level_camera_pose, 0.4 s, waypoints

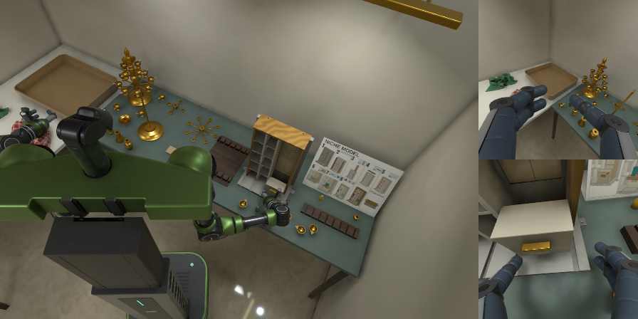R 287 1421 726, 33 70 63, 88 1 -47, 110, tips 0 -64 145, 12 63 147, -12 63 147. L -758 979 855, -27 35 90, 96 0 29, 34, tips 0 26 145, 12 -25 147, -12 -25 146. Base. Camera 2276, 5 83 56, 100 -6 0
R572855431533570563588501453110t500500500i500500500m500500500 L310745464473535590596500529034t500500500i500500500m500500500 B500500500

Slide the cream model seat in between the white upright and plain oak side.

R581858429542543579588500453109i500501500m500501500 L311745464472535590596500529034
